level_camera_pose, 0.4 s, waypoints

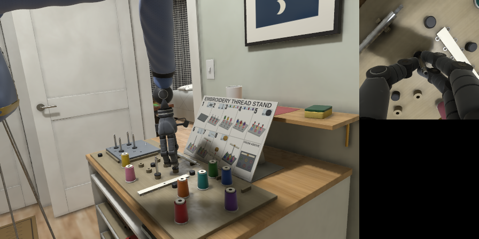R -55 366 924, 6 99 -11, -21 -10 -97, 0, tips 0 -10 176, 15 12 178, -15 7 177. Camera 422, -2 21 98, 100 8 0
R486591481506599489479490403000t500500500i500500500m500500500

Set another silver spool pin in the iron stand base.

R486588481t500508496i500489496m500497498
